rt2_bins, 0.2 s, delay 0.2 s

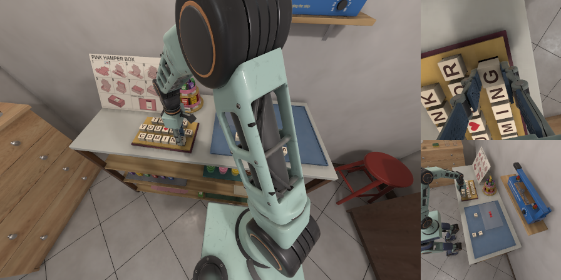R 381 336 885, 0 0 -100, -100 3 0, 33. Base. Camera -7 144 1431, 59 7 -81, 12 -99 0

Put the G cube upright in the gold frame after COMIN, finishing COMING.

0 128 128 124 128 128 128 205 128 128 128
